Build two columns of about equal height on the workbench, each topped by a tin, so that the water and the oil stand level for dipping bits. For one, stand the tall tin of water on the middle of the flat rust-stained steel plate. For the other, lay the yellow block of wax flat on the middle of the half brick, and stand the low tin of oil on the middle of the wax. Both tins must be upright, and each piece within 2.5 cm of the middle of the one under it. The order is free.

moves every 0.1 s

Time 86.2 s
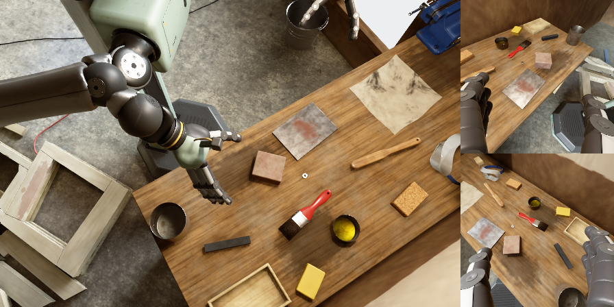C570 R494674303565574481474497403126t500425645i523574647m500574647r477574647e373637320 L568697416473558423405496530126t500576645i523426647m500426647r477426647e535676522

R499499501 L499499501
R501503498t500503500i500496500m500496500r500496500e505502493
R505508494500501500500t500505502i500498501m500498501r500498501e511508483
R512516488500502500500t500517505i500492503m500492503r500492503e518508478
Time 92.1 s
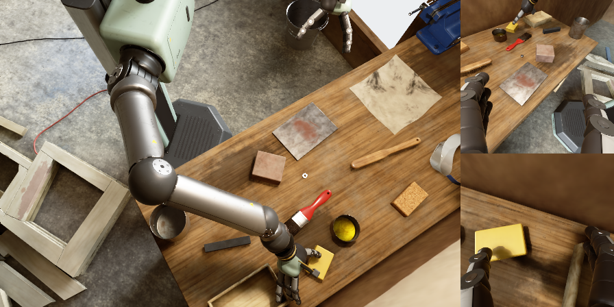C570 R551761245546578458440492420126t500425645i523572646m500572646r477603629e454666294 L568712416473558423405496530126t500576645i523426647m500426647r477426647e535690522

R506486518501495496500t500510504i500492503m500492503r500497502
R510492528502492494500t500501500i500498500m500498500r500500499
R511501530502492494500t500502500i500499500m500499500r500501500
R510508527502493494500t500512503i500492502m500492502r500498502
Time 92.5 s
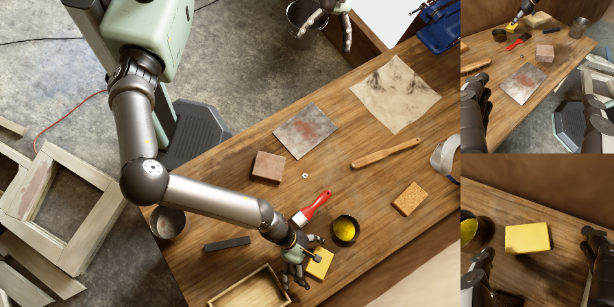C570 R555759256556575465449498414122t500429646i523569647m500569647r477602629e451665293 L568712416473558423405496530126t500576645i523426647m500426647r477426647e535690522

R506512516t500498499i500501499m500501499r500501500
R502512506501498499500t500501500i500499500m500499500 L499500501
R499507502t500508501i500493501m500493501r500496503
Rt500497498i500503499m500503499r500500499
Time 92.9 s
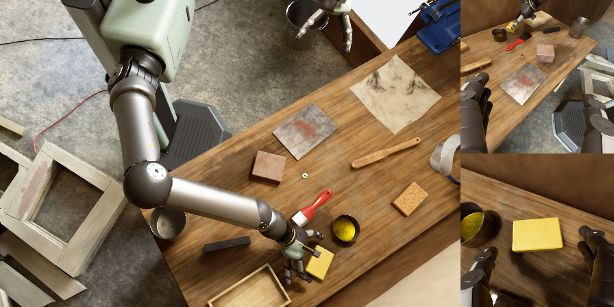C570 R556764259558575468451500413111t500435648i523564648m500564648r477600632e451667292 L568712416473558423405496530126t500576645i523426647m500426647r477426647e535690522

R498499501r500501499
R499499501
R500500500t500499499i500501499m500501499
R505503498t500505499i500496499m500496499
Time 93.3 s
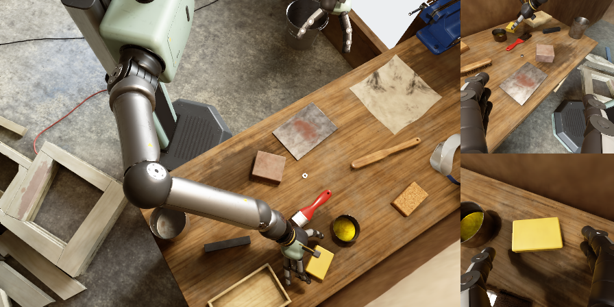C570 R557764259558575468451500413120t500431645i523568647m500568647r477602629e451667292 L568712416473558423405496530126t500576645i523426647m500426647r477426647e535690522

R510508496t500506500i500496500m500496500
R513513494i500495500m500495500
R514517493t500504500i500494500m500494500
R510516495t500506500i500491500m500491500
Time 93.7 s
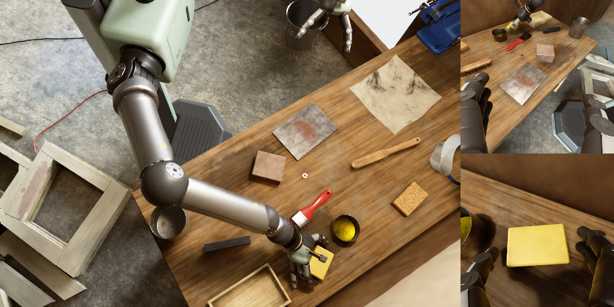C570 R563771256558575468451500413107t500437645i523561647m500561647r477602629e459671294 L568712416473558423405496530126t500576645i523426647m500426647r477426647e535690522

R505511498t500508500i500490500m500490500
R501504500t500508500i500489500m500489500
Rt500507499i500489500m500489500
Rt500506499i500489500m500489500
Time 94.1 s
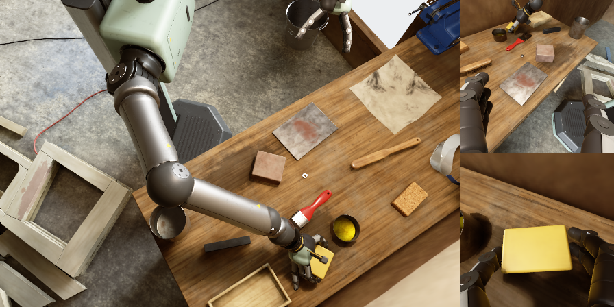C570 R564773255558575468451500413087t500444645i523549647m500550647r477602629e462673294 L568712416473558423405496530126t500576645i523426647m500426647r477426647e535690522

R499499500t500502500i500499500m500499500
Ri500497500m500497500r500498501
Rt500511501i500492500m500492500r500494505
Rt500517501i500487500m500487500r500494505
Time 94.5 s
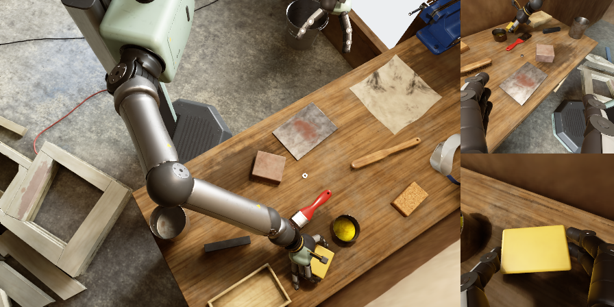C570 R564773255558575468451500413086t500444645i523548647m500548647r477599632e462673294 L568712416473558423405496530126t500576645i523426647m500426647r477426647e535690522

Rr500494505
Rt500521500i500483499m500483499r500494505
R499499501r500493505
hold
Rt500520500r500493504
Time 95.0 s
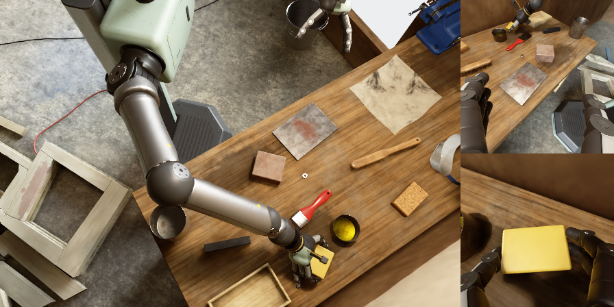C570 R564773255558575468451500413085t500445645i523547647m500548647r477593637e462673294 L568712416473558423405496530126t500576645i523426647m500426647r477426647e535690522

Rr500493504
hold
Rr500493504
hold
R499499501 L499499501
R499496501r500493504e500500499 L499495501e501496498
R499489501e500494499 L499489501e501489498
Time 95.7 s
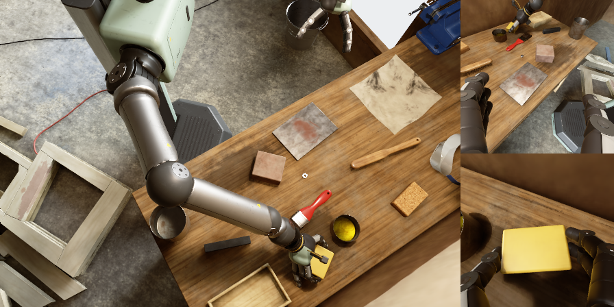C570 R563772255557575468451499413085t500445645i523547647m500548647r477587640e462673294 L568711416473558423405496530126t500576645i523426647m500426647r477426647e535690522

R500480501r500493504e501486500 L499481501e501483497
R500473501r500494503e501480500 L498475501e502479496
R499471501r500494503e501478501 L498474501e502477496
R499476501e503480501 L499479502e501479498
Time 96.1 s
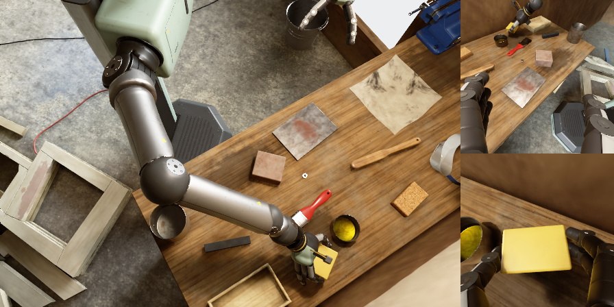C570 R563762255558575468451500413085t500445645i523547647m500548647r477580644e460665294 L568701416473558423405496530126t500576645i523426647m500426647r477426647e535682522

R499478501e503481501 L499480502e501479498
R500478501e503481501 L499479501e501479498
R499478501e503481501 L499479501e501479498
R498480502e504482501 L498481501e501481498
